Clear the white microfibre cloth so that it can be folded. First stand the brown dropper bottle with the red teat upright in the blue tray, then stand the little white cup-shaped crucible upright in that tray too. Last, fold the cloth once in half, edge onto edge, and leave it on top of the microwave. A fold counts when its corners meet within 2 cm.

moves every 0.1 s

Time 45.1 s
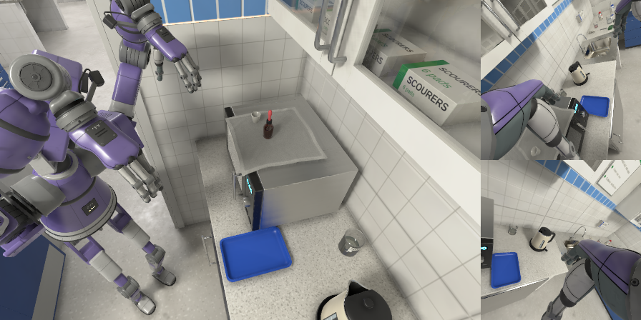C547 R446600333500600500587500450096t515488623i521606624m504606625r487607622e377591302 L454592411500600500413500550096t515512623i521394624m504394625r487393622e408597469

Lm500501500r500501500
L505502504499499501500t500494501i500506501m500506500r500506500
L513505511497497502500t500489501i500511501m500512500r500512500
L525509521494494503500t500491502i500506501m500504500r500507500
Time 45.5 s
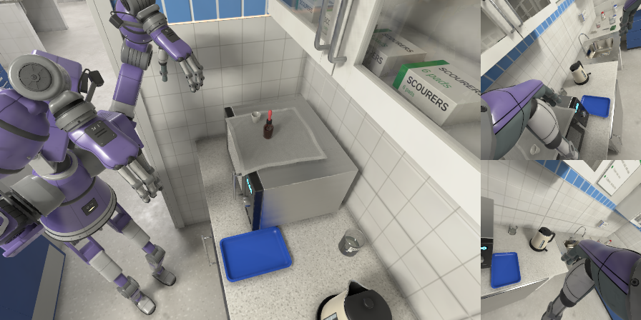C547 R446600333500600500587500450096t515488623i521606624m504606625r487607622e377591302 L458593413498600497412500548086t515504624i521403626m504402625r488402622e409598470

L534513529491492504500t500477502i500512502m500508500r500506500
L541517533490490504500t500498500i500502500m500503500
L543518534490489504500t500489500i500507500m500505500
L542519533489489504500t501478498i500513500m500508500
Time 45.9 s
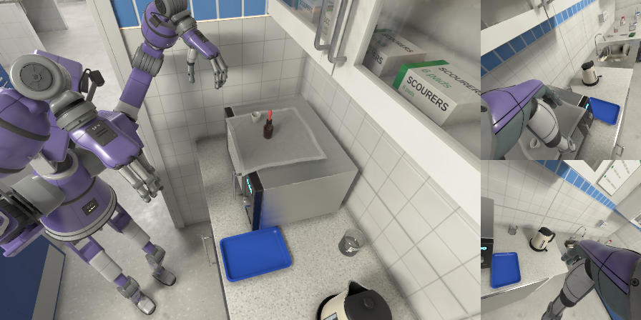C547 R446600333500600500587500450096t515488623i521606624m504606625r487607622e377591302 L474600427493598481406500534069t515493625i521410626m504407625r488405622e415607475

L542520532489489504500t500502500i500499500m500501500
L543523532489489503500t500513499i500493499m500498500
L542525531489489503500i500490499
L541527530488489502500
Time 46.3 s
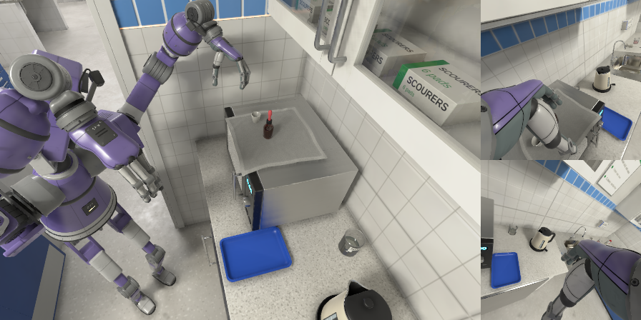C547 R446600333500600500587500450096t515488623i521606624m504606625r487607622e377591302 L492610439493593464402500519078t515499625i521406626m504406625r488405622e421616478

L540529530487489502500m500499500
L539531529487489501500
L537532528486490501500
L535535526486490500500
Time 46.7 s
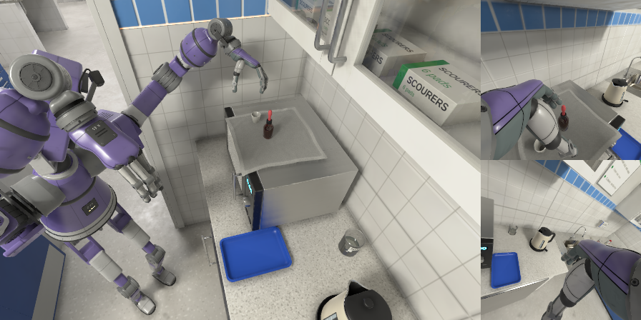C547 R446600333500600500587500450096t515488623i521606624m504606625r487607622e377591302 L508622451498583445400500504080t515501625i521406626m504406625r488405622e426627481

L535538524486490500500
L532539518487491500500
L527538509489493499500
L519534500492495499500
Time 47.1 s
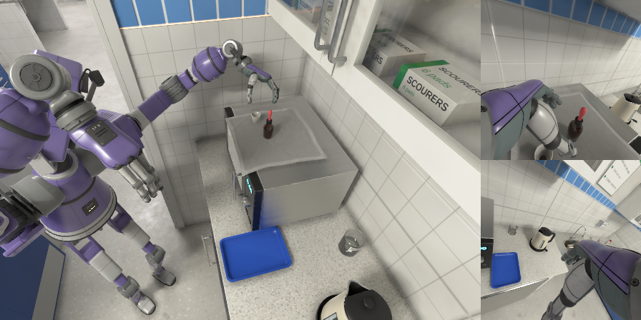C547 R446600333500600500587500450096t515488623i521606624m504606625r487607622e377591302 L521638457505572431400500492080t515501625i521406626m504406625r488405622e430641482

L511524493
L505512492499499500500
L501504495500499500500
hold
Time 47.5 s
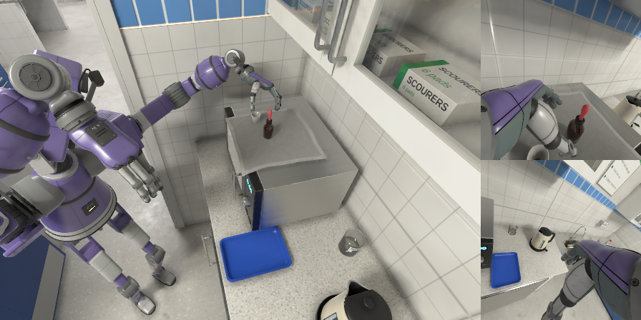C547 R446600333500600500587500450096t515488623i521606624m504606625r487607622e377591302 L523643454507571430400500490080t515501625i521406626m504406625r488405622e432648482

hold
L500501500i500499500
L501506495t500496500i500504500m500505500r500505500
L503512489i500504500
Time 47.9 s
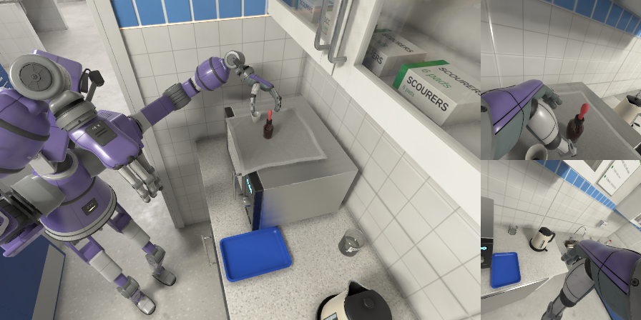C547 R446600333500600500587500450096t515488623i521606624m504606625r487607622e377591302 L523645453507571430400500490076t515499625i521408626m504408625r488408622e432650482

L504518483t500496500m500505500r500505500
L504521480t500496500i500503500m500505500r500505500
L503519482t500496500i500504500m500505500r500505500
L502515486t500496500m500505500r500505500
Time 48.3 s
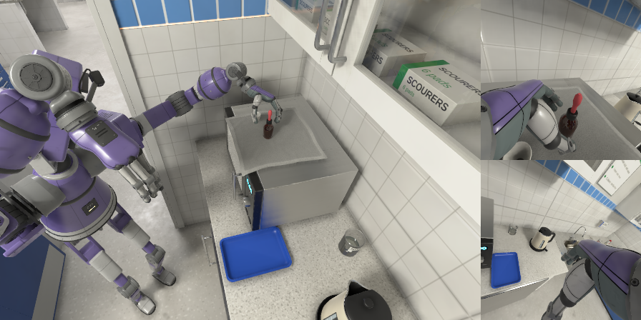C547 R446600333500600500587500450096t515488623i521606624m504606625r487607622e377591302 L525653445507571430400500490066t515494625i521412626m504414625r488414622e433658480

L501512488t500496500i500504500m500505500r500505500
L500510490t500496500i500504500m500505500r500505500
Lt500496500i500504500m500505500r500505500
Lt500496500i500504500m500505500r500505500
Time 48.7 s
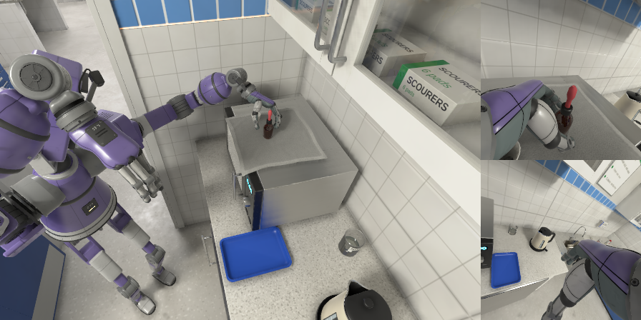C547 R446600333500600500587500450096t515488623i521606624m504606625r487607622e377591302 L525656442507571430400500490056t515490625i521417626m504420625r488420622e434662480

L500500500t500496500i500504500m500505500r500505500
Lt500496500i500505500m500505500r500505500
Lt500496500i500505500m500505500r500505500
Lt500496500i500505500m500499500r500505500
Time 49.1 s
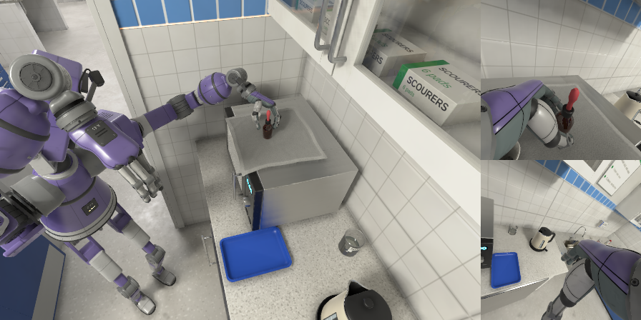C547 R446600333500600500587500450096t515488623i521606624m504606625r487607622e377591302 L525656442507571430400500490046t515485625i521422626m504426626r488426622e434661480

Lt500496500i500506500r500505500
L500500500t500495500i500506500r500505500
Lt500495500i500506500r500505500
Lt500495500i500506500r500505500
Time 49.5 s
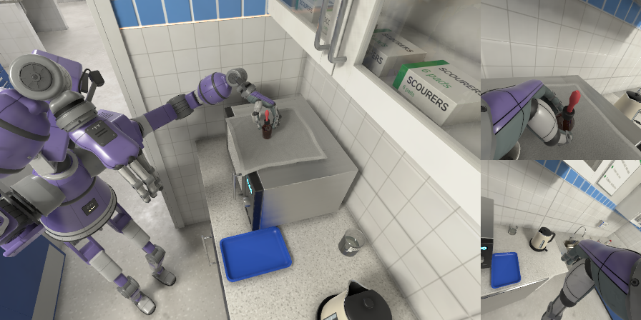C547 R446600333500600500587500450096t515488623i521606624m504606625r487607622e377591302 L525656442507571430400500490040t515480625i521428626m504423626r488432622e434661480

Lt500499500i500502500m500501500r500502500
Lt500493499i500505499m500503500r500499500
Lt501486497i500508498m500504499
Lt501482496i500511497m500505499
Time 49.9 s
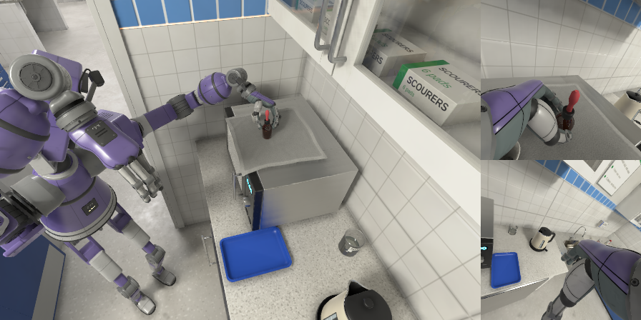C547 R446600333500600500587500450096t515488623i521606624m504606625r487607622e377591302 L525656442507571430400500490036t515478624i521428626m504426625r488432622e434661480

L500499500
L500491499t502483496i499515496m500504499r500502500
L498480498
L494469493500501499500
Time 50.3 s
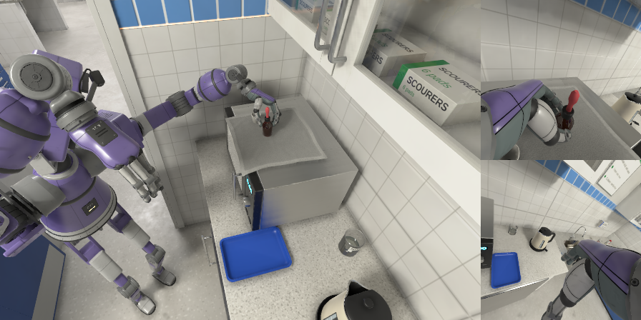C547 R446600333500600500587500450096t515488623i521606624m504606625r487607622e377591302 L525651441507571430400500491034t514477624i521428626m504428625r488434622e433658480

L488464486500502499500
L479468475500503500500
L471477466500504500500
L466488460500505500500
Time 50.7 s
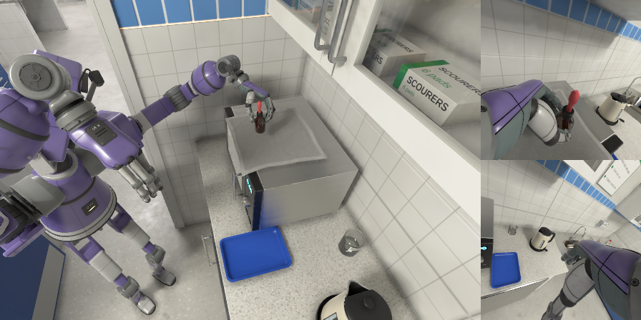C547 R446600333500600500587500450096t515488623i521606624m504606625r487607622e377591302 L515639430504571430400501495034t514477624i521428626m504428625r488434622e433652481

L465497458500506500500
L465504457499507500500
L465509456499507500500
L469515457500507500500t504483496
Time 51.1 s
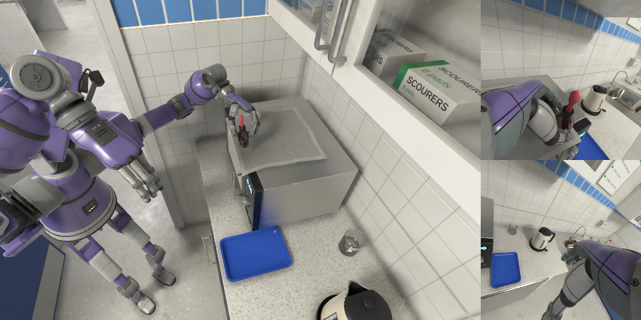C547 R446600333500600500587500450096t515488623i521606624m504606625r487607622e377591302 L500641412498571430400501504034t514477624i521428626m504428625r488434622e434661479

L471519457500508501500
L472523457500509501500
L474526457500508500500e500509498
L479530458499505500500e499506499
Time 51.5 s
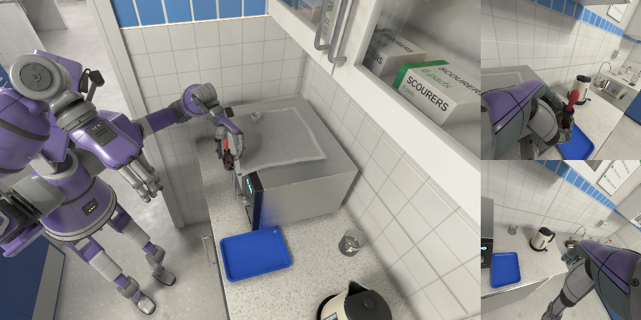C547 R446600333500600500587500450096t515488623i521606624m504606625r487607622e377591302 L489652393490571431401501515034t516477624i521428626m504428625r488434622e435666478

L484532459e500499500
L489534459500499501500e503490500
L494536460500496500500e510499492
L500537462500492500500e519522478
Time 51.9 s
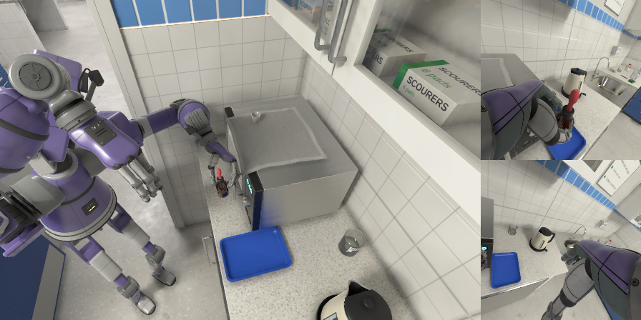C547 R446600333500600500587500450096t515488623i521606624m504606625r487607622e377591302 L484666376492571430401500512034t516477624i521428626m504428625r488434622e436664477

L504539461499489500500
L508539461499486500500
L510541462500484500500
L511542463500483499500
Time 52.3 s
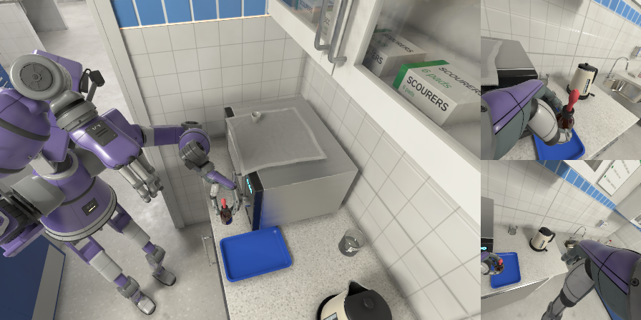C547 R446600333500600500587500450096t515488623i521606624m504606625r487607622e377591302 L488683360506571430400500492034t516477624i521428626m504428625r488434622e445682461

L511543466500484499500
L511547470500485500500
L510549475500487500500
L508553478500489500500e490529473
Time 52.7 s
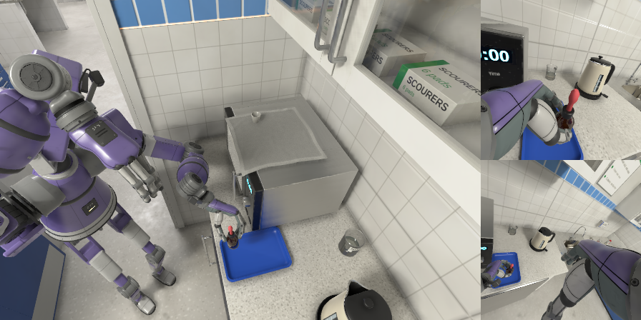C547 R446600333500600500587500450096t515488623i521606624m504606625r487607622e377591302 L493703348520570432404500472034t516477624i521428626m504428625r488434622e446698443

L507552483500491500500e488524480
L505544490501494500500e488518488
L502537495501496500500e489513494
L501527498
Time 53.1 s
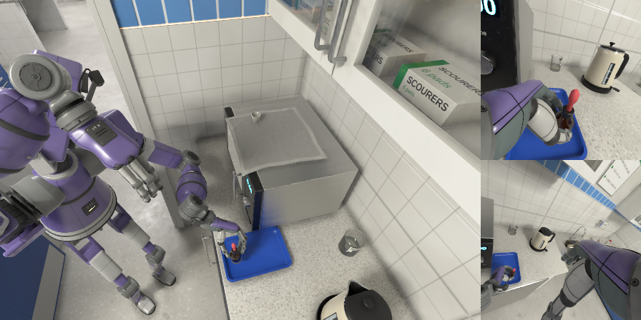C547 R446600333500600500587500450096t515488623i521606624m504606625r487607622e377591302 L495720344525571434406500465034t516477624i521428626m504428625r488434622e441706437

L501520499
L501511500
hold
hold
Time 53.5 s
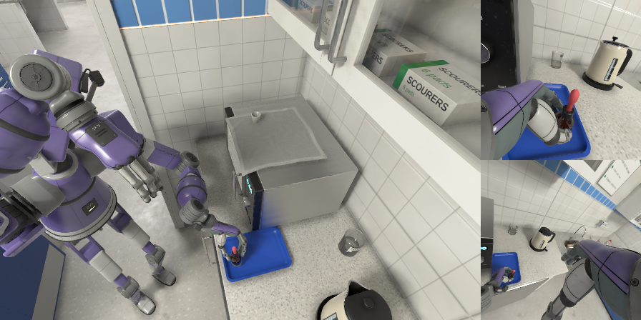C547 R446600333500600500587500450096t515488623i521606624m504606625r487607622e377591302 L495724344525571434407500464034t516477624i521428626m504428625r488434622e439708437

hold
L500501500
L500503500
L499505500
L499506500
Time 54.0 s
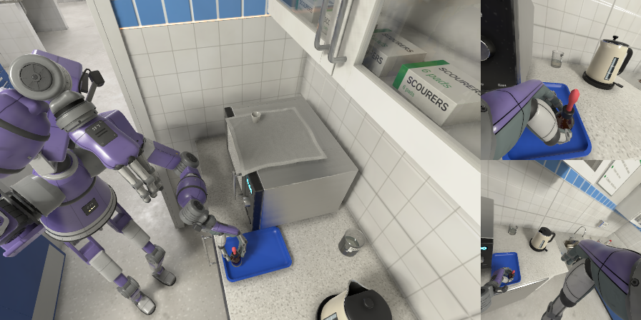C547 R446600333500600500587500450096t515488623i521606624m504606625r487607622e377591302 L495726344525571434407500465034t516477624i521428626m504428625r488434622e439708437

L500506500
L500506500
L500505500
L500505500
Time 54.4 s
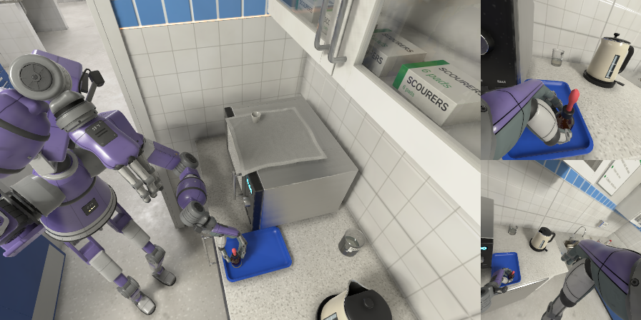C547 R446600333500600500587500450096t515488623i521606624m504606625r487607622e377591302 L495728344525571434407500464034t516477624i521428626m504428625r488434622e438709437

L500505500
L499506500t501483496
L500499500
hold
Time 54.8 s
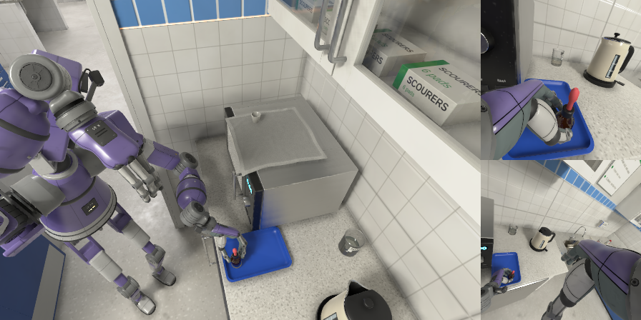C547 R446600333500600500587500450096t515488623i521606624m504606625r487607622e377591302 L495729344525571434407500464034t516477624i521428626m504428625r488434622e437709437

hold
hold
hold
hold
